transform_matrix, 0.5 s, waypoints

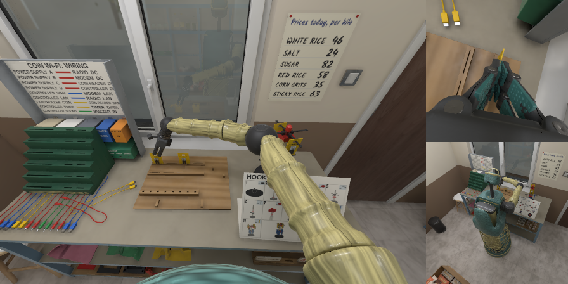R 827 347 119, 3 46 -89, 100 1 4, 1. Base. Camera 136 1 770, 77 1 -63, 1 -100 0
matrix: -0.027 0.999 0.026 0.827 0.888 0.012 0.460 0.347 0.459 0.035 -0.888 0.119; gripper: 0.001
base: 0.000 0.000 0.000

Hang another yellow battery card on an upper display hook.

matrix: 0.025 0.998 0.053 0.821 0.886 -0.046 0.462 0.327 0.463 0.036 -0.885 0.173; gripper: 0.000
